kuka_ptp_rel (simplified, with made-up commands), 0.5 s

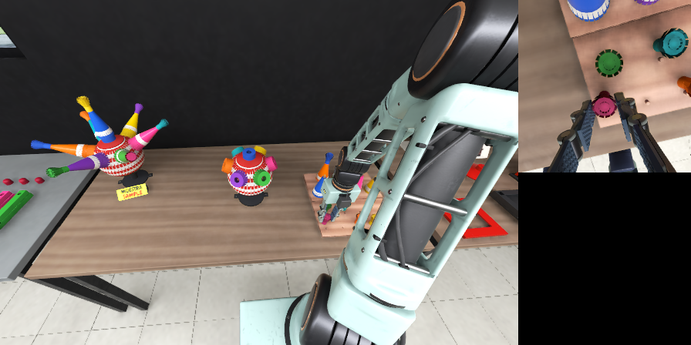R joints 32 23 9 129 -8 28 -17, 364 -152 40, 0 0 -100, 0 -100 0, 32. Torso joints 341. Base. Camera 1 129 660, 70 -5 -71, -7 -100 0

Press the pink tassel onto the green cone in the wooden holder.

PTP_REL {A1 -0.03, A2 0.17, A3 -0.05, A4 0.03, A5 -0.05, A6 -0.19, A7 0.03}
GRIP(16.2)
